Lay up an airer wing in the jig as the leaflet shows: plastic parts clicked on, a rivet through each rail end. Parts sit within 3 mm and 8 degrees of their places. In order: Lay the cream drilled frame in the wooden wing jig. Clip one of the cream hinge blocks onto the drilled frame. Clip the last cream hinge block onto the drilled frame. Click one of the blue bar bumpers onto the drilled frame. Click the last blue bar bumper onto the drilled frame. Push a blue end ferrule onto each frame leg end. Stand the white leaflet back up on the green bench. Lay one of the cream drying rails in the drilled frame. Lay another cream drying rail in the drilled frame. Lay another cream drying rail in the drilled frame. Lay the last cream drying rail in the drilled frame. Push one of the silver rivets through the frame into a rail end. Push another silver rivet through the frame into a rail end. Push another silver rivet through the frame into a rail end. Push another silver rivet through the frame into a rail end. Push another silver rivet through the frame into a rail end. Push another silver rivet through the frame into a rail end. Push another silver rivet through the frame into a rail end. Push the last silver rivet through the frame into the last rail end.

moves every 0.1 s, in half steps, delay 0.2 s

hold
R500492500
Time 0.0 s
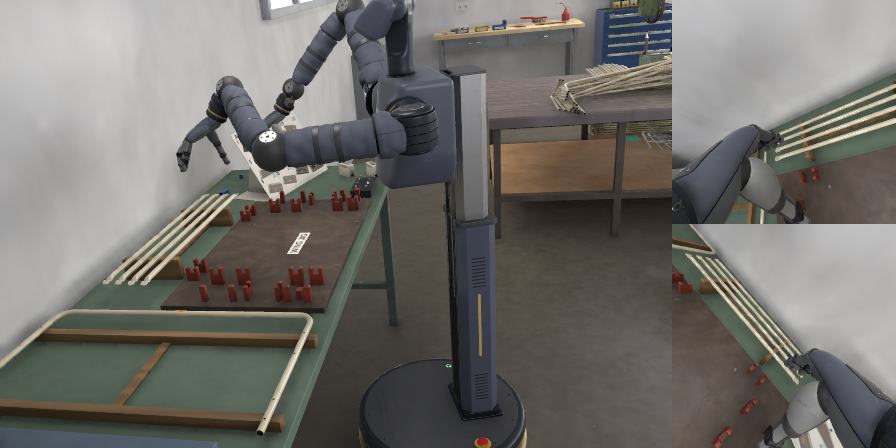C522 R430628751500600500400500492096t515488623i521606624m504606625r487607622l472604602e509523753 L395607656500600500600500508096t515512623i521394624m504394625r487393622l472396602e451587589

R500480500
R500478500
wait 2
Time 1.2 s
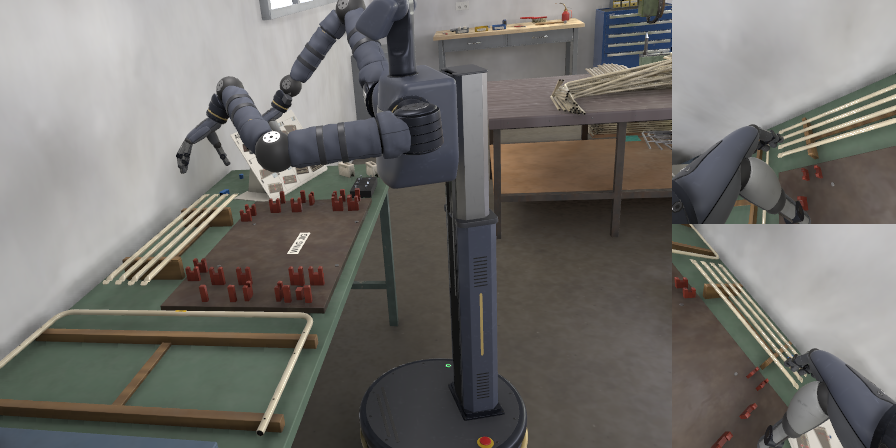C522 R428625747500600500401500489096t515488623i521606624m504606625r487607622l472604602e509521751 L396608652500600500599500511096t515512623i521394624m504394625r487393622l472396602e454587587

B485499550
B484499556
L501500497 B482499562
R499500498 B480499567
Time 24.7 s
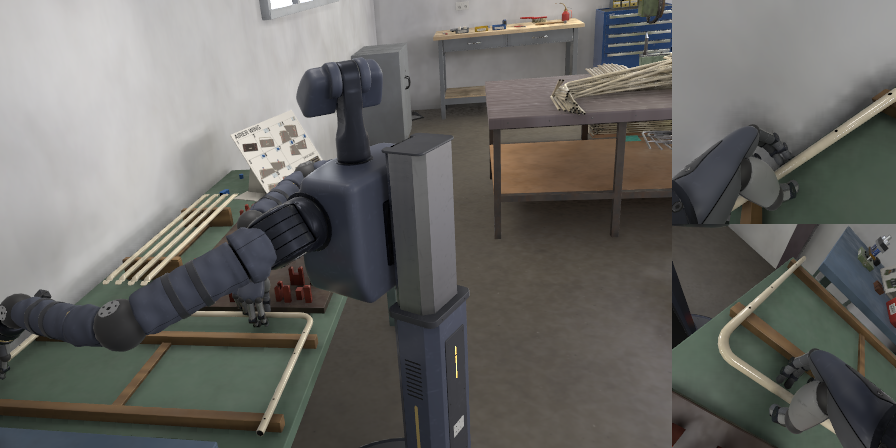C522 R434682568505597523479524405030t515525625i524569626m506569625r491540566l479539559e467625653 L282682535480598505595521478030t515476624i524430626m506430625r490460566l479461559e384633487

Rt500505500i500494500m500494500 Lt500495500i500506500m500505500
Rt500505500i500494500m500494500 Lt500496500i500506500m500505500
Rt500505500i500494500m500494500 Lt500496500i500506500m500505500
Rt500505500i500494500m500494500 Lt500496500i500507500m500505500
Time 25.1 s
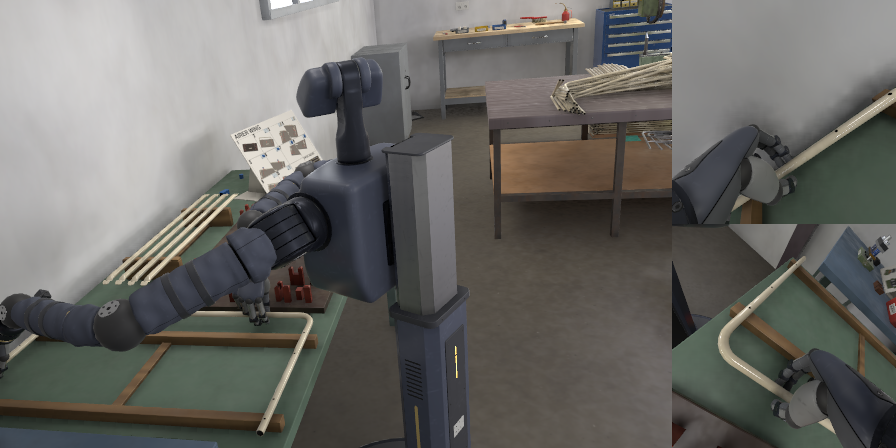C522 R434682568505597523479524405015t515532625i524561626m506563626r491540566l479539559e467625653 L282682535480598505595521478016t515469624i524438626m506437625r490460566l479461559e384633487

Rt500505500i500493500m500494500 Lt500495500i500501499m500505500
Rt500502499i499497499m500498499 Lt500498500i499504499m500501500
Rt500508497i499496498m500497498 Lt500493497i499506497m500502498r500500499l500500499
Rt501514495i498494497m499496497r500500497l500500498 Lt501488495i498509497m500505497r500500497l500500497
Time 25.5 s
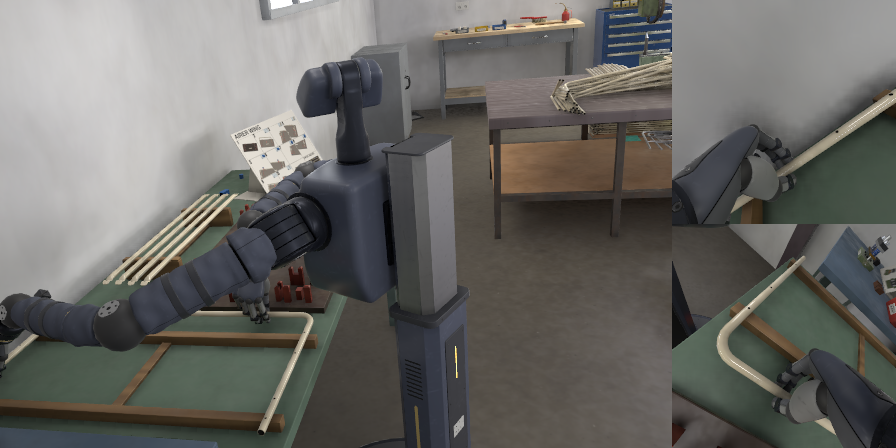C522 R434682568505597523479524405007t515534625i525556627m507557626r491540566l479539559e467625653 L282682535480598505595521478010t515466625i524441626m506442626r490460566l479461559e384633487

Rt501517495i498492497m499494497 Lt501485495i498509497m500506497
Rt501515495l501500497 Lr500500497
Ri498491497m500493497r500500497 Lr500500497l501499498
Rl501501497 Ll501499498
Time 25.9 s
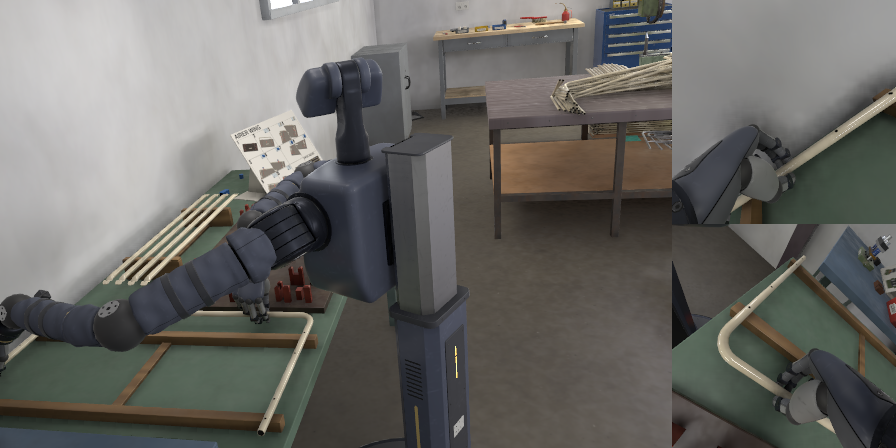C522 R434682568505597524479524405004t515537624i524556626m506557625r491540563l479539557e467626653 L282682535480598505595521478007t515464624i524443626m506442625r490460563l479461557e384633487

Rr499500497 Lr500500497l501499498
Ll500500498
Rr500500497l500500498 Lr500499497l500500498
L502496501
R502490501 L502490501r500499498l500499498
